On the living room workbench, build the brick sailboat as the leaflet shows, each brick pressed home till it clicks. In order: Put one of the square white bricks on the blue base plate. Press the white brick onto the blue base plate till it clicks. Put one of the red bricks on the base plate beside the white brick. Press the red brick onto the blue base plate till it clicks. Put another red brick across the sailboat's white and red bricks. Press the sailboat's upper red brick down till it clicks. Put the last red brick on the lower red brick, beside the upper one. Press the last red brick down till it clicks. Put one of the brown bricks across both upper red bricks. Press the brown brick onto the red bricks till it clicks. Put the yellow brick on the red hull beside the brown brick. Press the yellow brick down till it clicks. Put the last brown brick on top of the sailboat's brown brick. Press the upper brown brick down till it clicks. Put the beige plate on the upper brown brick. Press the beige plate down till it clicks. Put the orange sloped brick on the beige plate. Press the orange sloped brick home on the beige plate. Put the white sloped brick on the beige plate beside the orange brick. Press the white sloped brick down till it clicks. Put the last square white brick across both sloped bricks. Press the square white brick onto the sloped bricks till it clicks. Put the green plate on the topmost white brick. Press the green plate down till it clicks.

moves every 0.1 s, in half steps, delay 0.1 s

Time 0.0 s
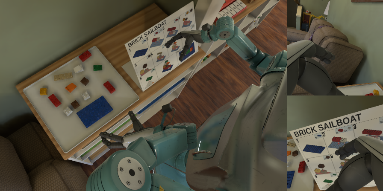C569 R544700380438555445461540583096t515488623i521606624m504606625e644701365 L487673290439555558574511567096t515512623i521394624m504394625e493607248

hold
R510500506
R528500512
R550500517
R571500523
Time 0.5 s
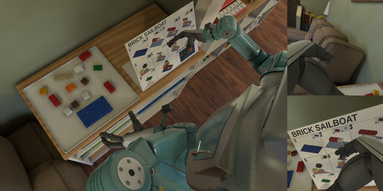C569 R548700381438555445461540583096t515488623i521606624m504606625e646700364 L487673290440555558574511567096t515512623i521394624m504394625e493607248

R588500523
R597500519
R601500515
R606500510
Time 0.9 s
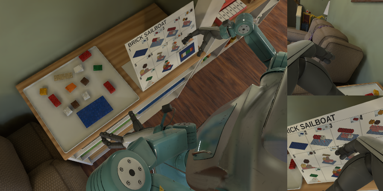C569 R566700386437555445461540583096t515488623i521606624m504606625e659697356 L487673290440555558574511567096t515512623i521394624m504394625e493607248

R604502504
R604502499
R604500492
R603500486e526486429
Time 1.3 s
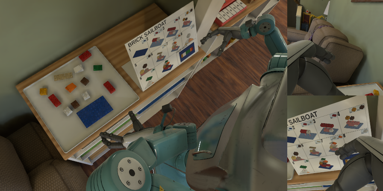C569 R589700386437555445461539583096t515488623i521606624m504606625e669693342 L487673290440555558574511567096t515512623i521394624m504394625e493607248

R602502480
R601502475
R601502471
R598500465
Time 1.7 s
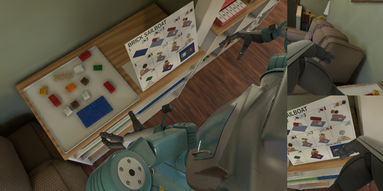C569 R610700382437555445462539583096t515488623i521606624m504606625e675689326 L487673290440555558574511567096t515512623i521394624m504394625e493607248

R591500461
R582500458
R565500464
R546500471
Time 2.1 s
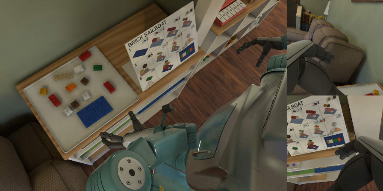C569 R629700373437555445462539583096t515488623i521606624m504606625e677684312 L487673290440555558574511567096t515512623i521394624m504394625e493607248

R527502482
R512502493
R502500499
hold
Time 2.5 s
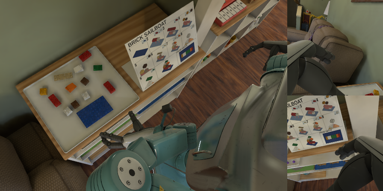C569 R634700370438555445461540583096t515488623i521606624m504606625e677682307 L487673290440555558574511567096t515512623i521394624m504394625e493607248

hold
R500500500
L501502502503498498500
L502508508511494491500
L505516516522488482500
L507524524533480474500
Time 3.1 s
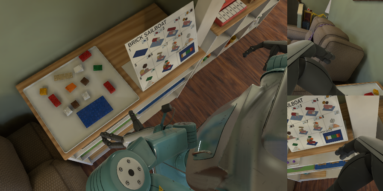C569 R634700370438555445461540583096t515488623i521606624m504606625e677682307 L487674291440555558572507569096t515512623i521394624m504394625e492608248

L508530530544472465500
L510534536554462457500
L511538538560450448500
L510540541565438441500
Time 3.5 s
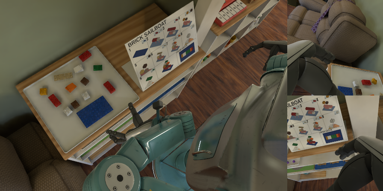C569 R634700370438555445461540583096t515488623i521606624m504606625e677682307 L489680297440550562554468578096t515512623i521394624m504394625e488616246

L507540540568426434500e476578470
Re497506502 L503538537570412429500e476590463
L499536533568398423500e481594456
L489534529563386419500e487594450
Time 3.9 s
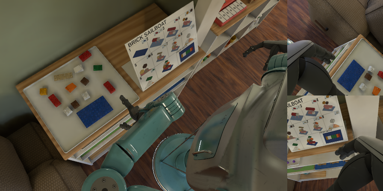C569 R634700370438555445461540583096t515488623i521606624m504606625e677682307 L490688305432552552487421560096t515512623i521394624m504394625e483632241

L477528525558376413500e494590443
L465526516550368408500e503592438
L450520506544364405500e510588434
L432518496536362404500e517582430
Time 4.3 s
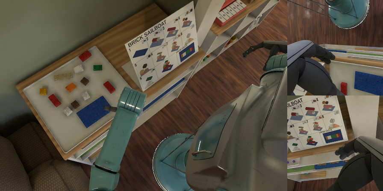C569 R634700370438555445461540583096t515488623i521606624m504606625e677683308 L487696309441579518419445480096t515512623i521394624m504394625e482652230

L415516482531364403500e522574427
L401514466527368403500e528564425
L389512449524374407500e532556428
L383514435524384411500e534546431
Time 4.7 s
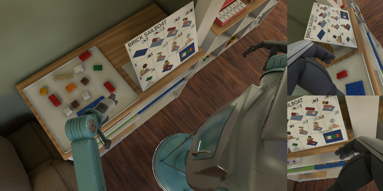C569 R634700370438555445461540583096t515488623i521606624m504606625e677683308 L472700305499600508465507407096t515512623i521394624m504394625e486667216

L381516419524392419500e533538434
L383514408522402427500e532528440
L395514404521414437500e530522448
L409512405520428447500e527514456
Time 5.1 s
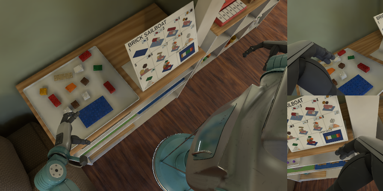C569 R634700370438555445461540583096t515488623i521606624m504606625e677683308 L449702290539582541551518416096t515512623i521394624m504394625e493675202

L426510414519440457500e523510463
L441508428514454469500
L460506447511468480500
L477504469506482490500
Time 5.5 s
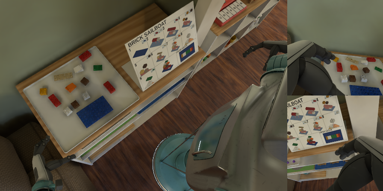C569 R634700370438555445461540583096t515488623i521606624m504606625e677683308 L432703273538561569586503450096t515512623i521394624m504394625e498677194

L493502488501492495500
hold
hold
hold
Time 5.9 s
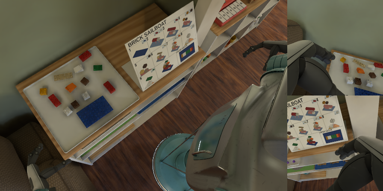C569 R634700370438555445461540583096t515488623i521606624m504606625e677683308 L429703269535557574590499457096t515512623i521394624m504394625e499677192

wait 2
R500504500
R500506500e502500499 Le499506498
R500510500e503502498
R500512500e503504498 L500498500e497510495
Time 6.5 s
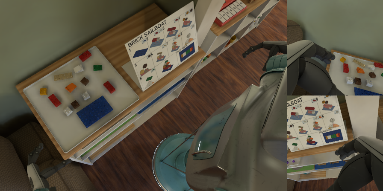C569 R634701370438555445461540583096t515488623i521606624m504606625e677683307 L429703269535557574590500457096t515512623i521394624m504394625e499678192

R500514500e502508499 Le496510493
R500518500e502510499 Le496512493
R500522500e499514498 Le496512493
R500524500e499516498 Le495514491
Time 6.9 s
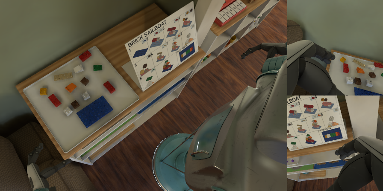C569 R634704370438555445461540583096t515488623i521606624m504606625e677684307 L429703269535557574590500457096t515512623i521394624m504394625e498680191

R500528500e499520498 Le495516491
R500530500e497522499 Le494518490
R500532500e497524499 L500498500e494520490
R500534500e497524499 Le494520490
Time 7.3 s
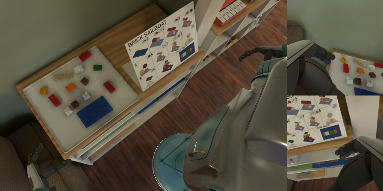C569 R634710370438555444461540583096t515488623i521606624m504606625e677689307 L429703269535557574590500457096t515512623i521394624m504394625e497683189

R500536500e495526499 Le492522491
R500538500e495530499 Le492522491
R500542500e495530499 Le491524489
R500542500e493532500 Le489526490
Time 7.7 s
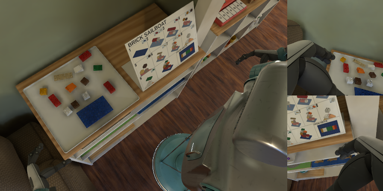C569 R634718370438555445461540583096t515488623i521606624m504606625e676694306 L429703269535557574590500457096t515512623i521394624m504394625e496688187

R500544500e493534500 Le490526492
R500544500e491534501 L500498500e490526492
R500546500e491534501 Le489526493
R500546500e490534499 Le490528494
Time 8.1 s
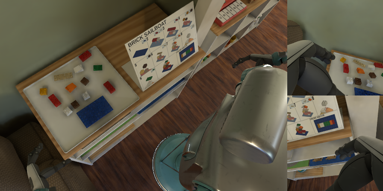C569 R634728370438555445461540583096t515488623i521606624m504606625e674701306 L429703269535557574590500457096t515512623i521394624m504394625e493693185

R500548500e488534500 L500498500501500502500e488526495
R500548500499500498500e488534500 Le488526495
R500548500e488536500 Le487526498
R498548501e488534500 Le487526498
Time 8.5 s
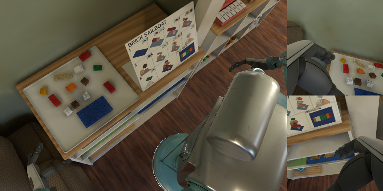C569 R634738370438555444461540583096t515488623i521606624m504606625e672709306 L429703269535558574590500457096t515512623i521394624m504394625e491699184

R500548500e488534500 Le486526499
R500546500e487534501 Le487528501
R500540500e488530500 Le487526501
R500542500e488530500 L500500500e487526501
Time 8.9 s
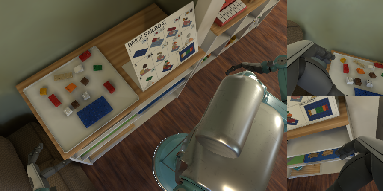C569 R634748370438555444461540583096t515488623i521606624m504606625e669716306 L429703269535557574590500457096t515512623i521394624m504394625e488705184

R500544500e487532501 Le485528502
R500544500e487534501 Le484528505
R500540500e487530501 Le484528505
R500538500e487530501 Le482528506
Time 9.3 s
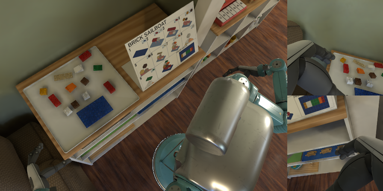C569 R634757370438555444462540583096t515488623i521606624m504606625e666723306 L429703269535557574590500457096t515512623i521394624m504394625e485710184

R500538500e485530502 Le481530507
R500536500e485530502 Le482532508
R500534500e488526503 L500500500e483528510
R500530500e489522502 Le484524509
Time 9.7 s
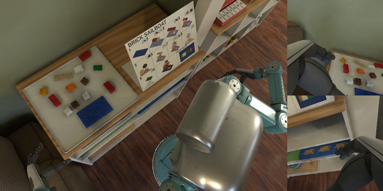C569 R634765370438555444461540583096t515488623i521606624m504606625e663729307 L429703269535557574590500457096t515512623i521394624m504394625e482717185

R500528500e489520502 L500502500e486520508
R500526500e489520502 Le488518507
R500524500e492516502 Le488516507
R502520499e492514502 Le490514506
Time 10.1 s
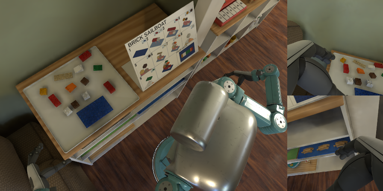C569 R634770370438555444461540583096t515488623i521606624m504606625e661733307 L429703269535557574590500457096t515512623i521394624m504394625e479721187

R500518500e494512501 Le490512506
R500514500501500502500
R500510500e497506502 L500502500e493508504
R502508499
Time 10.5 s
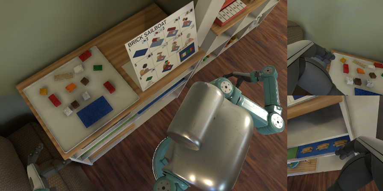C569 R634773370438555445461540583096t515488623i521606624m504606625e660736308 L429703269535557574590501457096t515512623i521394624m504394625e477724188

hold
hold
hold
hold
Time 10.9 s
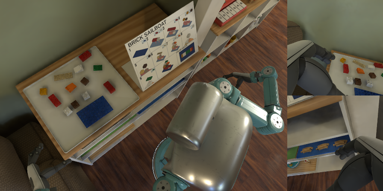C569 R634774370438555445461540583096t515488623i521606624m504606625e660736308 L429703269535557574590501457096t515512623i521394624m504394625e477725188

L498502501 B501500499
B510499494
B525496485
L496504505499500498500 B539494476
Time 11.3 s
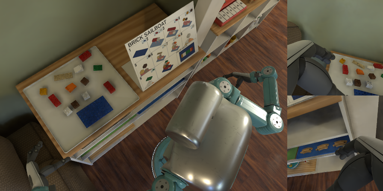C569 R633774371437555446462539584096t515488623i521606624m504606625e659736308 L427703272535557574590501456096t515512623i521394624m504394625e475725190

L496504505 B549492470
B553491468
B551492469
B543493473
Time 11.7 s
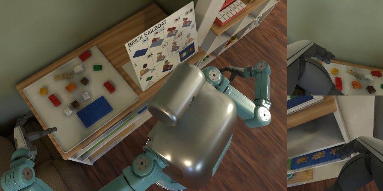C569 R625774382432555451470540587096t515488623i521606624m504606625e646737316 L411703303543557570585500448096t515512623i521394624m504394625e453725214

B530495481
B514498491
R502500499
hold
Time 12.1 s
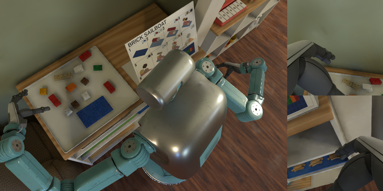C569 R622774388430555455474540588096t515488623i521606624m504606625e638736322 L404703320546557568583500444096t515512623i521394624m504394625e439725232

hold
hold
hold
hold
E512499
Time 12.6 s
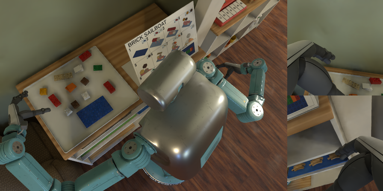C569 R622774387430555455474540588096t515488623i521606624m504606625e638737322 L404703319546557568583500444096t515512623i521394624m504394625e439725231

E538497
E571495
E599493
E610492
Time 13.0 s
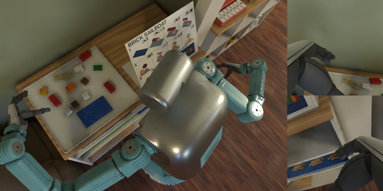C569 R622774388430555455474540588096t515488623i521606624m504606625e638737322 L404703319546557568583500444096t515512623i521394624m504394625e439725232

E603492
E576494
hold
hold
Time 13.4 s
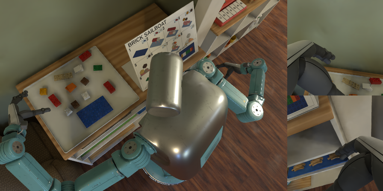C569 R622774388430555455474540588096t515488623i521606624m504606625e638737322 L404703319546557568583500444096t515512623i521394624m504394625e439725232

hold
hold
hold
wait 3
Li498500500m500512501
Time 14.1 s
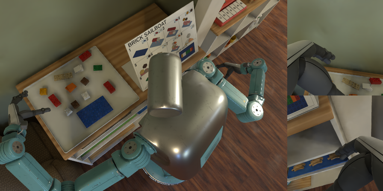C569 R622774388430555455474540588096t515488623i521606624m504606625e638737322 L404703319546557568583500444096t515512623i521394624m504394625e439725232

Li496500500m500543488
Li495500500m501558464
Lm502543455
Li498500500m502519466
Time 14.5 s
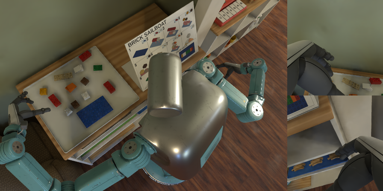C569 R622774388430555455474540588096t515488623i521606624m504606625e638737322 L404703319546557568583500444076t515512623i517395624m505447602e439725232

hold
Lm500502493
Lm500501495
L500506498498502500500t500495501i500505501
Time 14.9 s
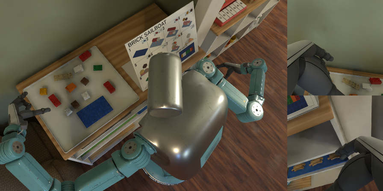C569 R622774388430555455474540588096t515488623i521606624m504606625e638737322 L404703319546557568583500444072t515512623i516395624m506456577e439725232

L500520496496504502500t500490501i500510501
L500542492492506506500t500488501i500512501
L499562486492508506500t500487500i500513500
L499576484490510506500t500488500i500513500
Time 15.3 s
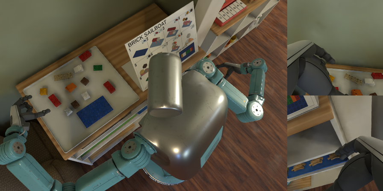C569 R622774388430555455474540588096t515488623i521606624m504606625e638737322 L404710317546561564581500441054t515501624i516406625m506457574e440725230

L501588484490510508500t500488500i500513500
L503590486490510508500i500507500
L506584490490510506500t500490500i500509500m500500499
L508570498492508506500t499500500i500501500m500499500
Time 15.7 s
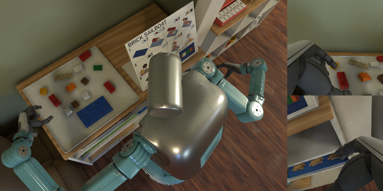C569 R622774388430555455474540588096t515488623i521606624m504606625e638737322 L405728314547568557577500436034t515488624i516420625m506457574e445726223

L510552504494506504500t500497500i500503500
L508532506t500497500m500500501e506492492
L504514504e504492494
Lt501488498i501512498m500500499e502498498
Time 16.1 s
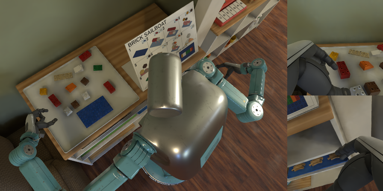C569 R622774388430555455474540588096t515488623i521606624m504606625e638737322 L406738314548571552574500433029t515484624i516424625m506456574e447725221

Lt500499500i499500500m500500499
hold
Lm500500501
Li500498500
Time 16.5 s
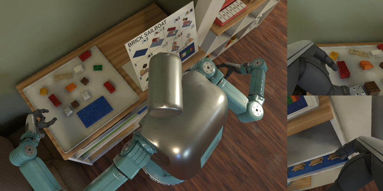C569 R622774388430555455474540588096t515488623i521606624m504606625e638737322 L407738314548571552574500433025t515481624i515425625m506456574e447725221

L500500500
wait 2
L508512508
L519528519
L527546529
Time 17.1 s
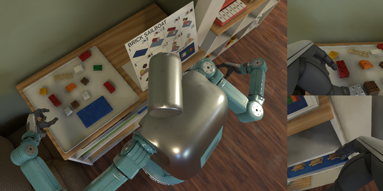C569 R622774388430555455474540588096t515488623i521606624m504606625e638737322 L408739315548571552574500433027t515482624i515424625m506456575e448725221

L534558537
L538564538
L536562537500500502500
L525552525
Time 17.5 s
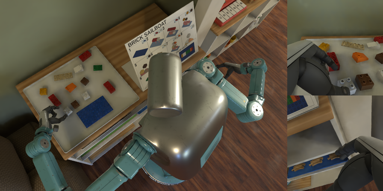C569 R622774388430555455474540588096t515488623i521606624m504606625e638737322 L415752323548571552574500433027t515482624i515424625m506456575e448728220

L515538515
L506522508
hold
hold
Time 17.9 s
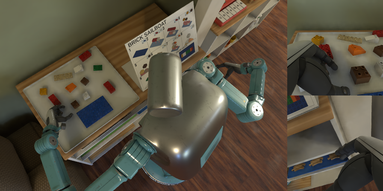C569 R622774388430555455474540588096t515488623i521606624m504606625e638737322 L418759326547571552574500433027t515482624i515424625m506456575e448732221

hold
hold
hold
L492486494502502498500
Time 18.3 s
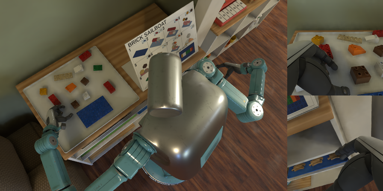C569 R622774388430555455474540588096t515488623i521606624m504606625e638737322 L418759326547571552574500433027t515482624i515424625m506456575e448732221

L483470487
L471456479504502498500
L461448472504502498500
L448446464504502496500
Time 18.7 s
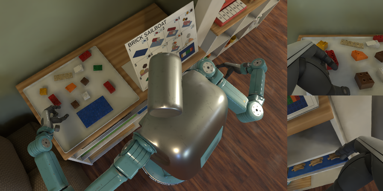C569 R622774388430555455474540588096t515488623i521606624m504606625e638737322 L413752323549569553573500432027t515482624i515424625m506456575e448731221

L440452456504502496500
L438476457506504494500
L444502462506504494500
L463522478
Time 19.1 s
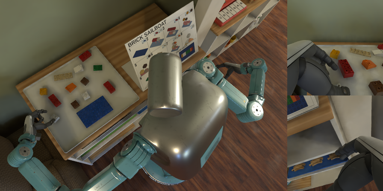C569 R622774388430555455474540588096t515488623i521606624m504606625e638737322 L401744314553565555572500430027t515482624i515424625m506456575e446733225

L486528493
L498520500500500500500
hold
hold
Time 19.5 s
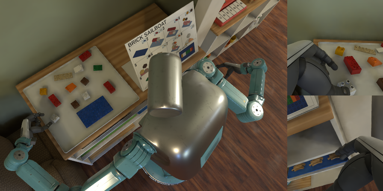C569 R622774388430555455474540588096t515488623i521606624m504606625e638737322 L398748312554564555571500430027t515482624i515424625m506456575e445736227

hold
L506508506500496500500
L512520511500492500500
L521532517500488500500
L523540521500486500500e519490473
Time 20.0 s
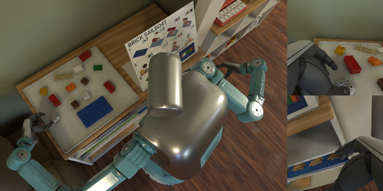C569 R622774388430555455474540588096t515488623i521606624m504606625e638737322 L399750314552564556573500432027t515482624i515424625m506456575e446736226

L519538515500490500500e513492481
L510530510500494500500
L504518504500496500500
hold
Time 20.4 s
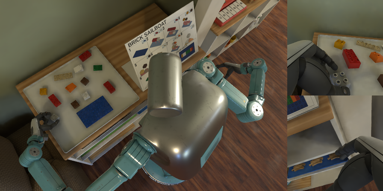C569 R622774388430555455474540588096t515488623i521606624m504606625e638737322 L402758317548564560578500438027t515482624i515424625m506456575e449735222

hold
hold
Lt500496500i500502500
Lt500494500i500504500
Li500504500
